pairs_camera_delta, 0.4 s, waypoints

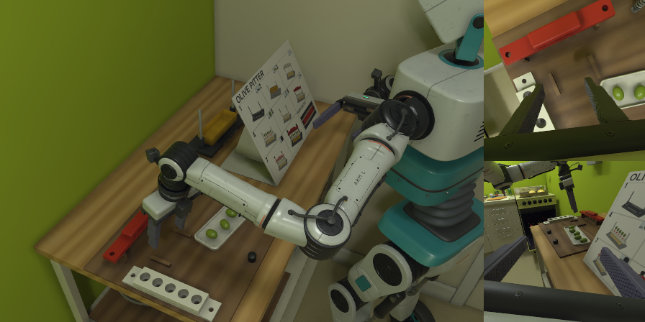R 270 -89 1249, -72 55 -43, -66 -32 68, 128. L -176 168 1019, -21 65 73, 65 -46 60, 70. Base. Camera 885, 2 -77 -64

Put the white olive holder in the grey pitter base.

R: position x=+0 y=+0 z=+0 | L: position x=-12 y=+72 z=-61 rotation rx=+2.3 ry=-13.0 rz=-8.6 | base forward=+0 left=+0 turn_left=+0.0
